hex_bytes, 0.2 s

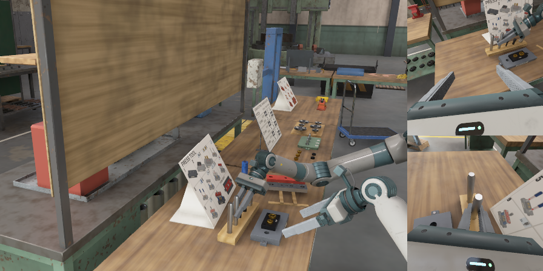R 135 720 1310, -51 67 -54, -73 0 69, 19. L 286 564 981, -64 63 44, 56 0 83, 128. Base. Camera 798, 1 29 96, 100 -2 0

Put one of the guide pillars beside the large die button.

89E80276D800800800FFF800800800800800800000800800800
